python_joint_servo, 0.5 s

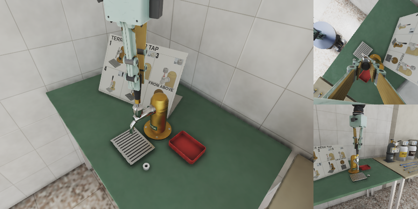R joints -20 36 95 0 49 80, 780 280 295, 0 0 -100, 86 50 0, 27. Torso joints 161. Camera 537 -63 558, 53 55 -65, 75 -66 4
arm.servo_j([-0.355, 0.627, 1.662, 0.007, 0.855, 1.393])
arm.gripper.move(0.027)
torso.move(0.161)

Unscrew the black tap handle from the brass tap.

arm.servo_j([-0.353, 0.625, 1.666, 0.012, 0.849, 0.579])
arm.gripper.move(0.024)
